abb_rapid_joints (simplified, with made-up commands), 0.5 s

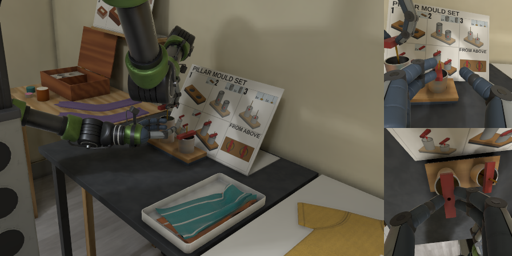R joints -36 30 73 29 -80 128, 536 173 967, 0 -5 -100, -1 -100 5, 13, tips 0 -13 143, 12 16 145, -12 16 146. L joints -23 -28 95 131 -33 -44, 441 60 940, 99 -13 -1, -13 -99 3, 35, tips 0 27 145, 12 -25 147, -12 -25 147. Torso joints 714. Base. Camera -279 -756 1394, 66 65 -39, 71 -70 5
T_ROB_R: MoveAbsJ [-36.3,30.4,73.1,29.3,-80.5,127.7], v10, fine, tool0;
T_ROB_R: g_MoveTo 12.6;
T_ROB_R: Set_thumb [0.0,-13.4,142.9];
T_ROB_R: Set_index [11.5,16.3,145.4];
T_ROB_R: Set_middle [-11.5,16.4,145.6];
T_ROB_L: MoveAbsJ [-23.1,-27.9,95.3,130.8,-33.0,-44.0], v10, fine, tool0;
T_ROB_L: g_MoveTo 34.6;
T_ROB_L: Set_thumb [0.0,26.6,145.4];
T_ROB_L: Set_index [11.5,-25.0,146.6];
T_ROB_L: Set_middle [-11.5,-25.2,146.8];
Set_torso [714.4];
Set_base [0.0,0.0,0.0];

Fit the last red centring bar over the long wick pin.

T_ROB_R: MoveAbsJ [-36.3,30.0,71.0,29.5,-78.4,126.5], v30, fine, tool0;
T_ROB_R: g_MoveTo 0.0;
T_ROB_R: Set_thumb [0.0,-0.5,137.6];
T_ROB_R: Set_index [11.5,4.3,140.4];
T_ROB_R: Set_middle [-11.5,3.4,140.6];
T_ROB_L: g_MoveTo 35.1;
T_ROB_L: Set_thumb [0.0,26.9,145.2];
T_ROB_L: Set_index [11.5,-26.0,146.4];
T_ROB_L: Set_middle [-11.5,-24.7,146.7];
